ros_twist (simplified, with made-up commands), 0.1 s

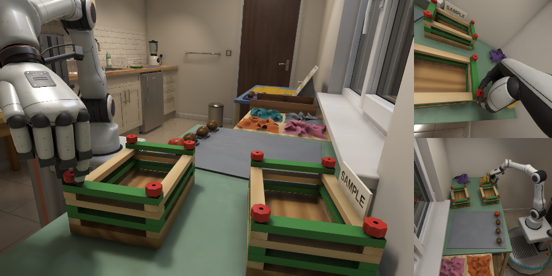R 369 -545 130, 1 0 -100, 87 -50 0, 10, tips 15 43 177, 27 85 179, 9 63 99, -14 59 87, -31 58 79. Base. Camera 689 -908 347, -18 93 -32, 98 20 4

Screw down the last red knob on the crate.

twist: {linear: {x: 0.000, y: 0.000, z: 0.000}, angular: {x: 0.00, y: 0.00, z: 0.00}}
gripper: {position: 0.000}
thumb: {thumb_x: 0.010, thumb_y: 0.001, thumb_z: 0.000}
index: {index_x: 0.000, index_y: 0.000, index_z: 0.000}
middle: {middle_x: 0.000, middle_y: 0.000, middle_z: 0.000}
ring: {ring_x: 0.000, ring_y: 0.000, ring_z: 0.000}
little: {little_x: 0.000, little_y: 0.000, little_z: 0.000}
cmd_vel: {linear: {x: 0.000, y: 0.000}, angular: {z: 0.00}}
